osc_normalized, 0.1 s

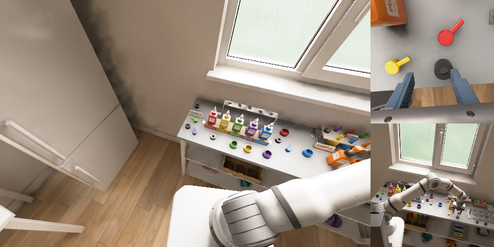R 298 -610 56, 2 1 -100, -26 -97 -1, 53. Base. Camera -1 159 750, 61 7 -79, 12 -99 0

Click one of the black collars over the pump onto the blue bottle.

[-0.015, -0.024, -0.024, 0.000, 0.000, 0.000, 0.03, 0.000, 0.000, 0.000]
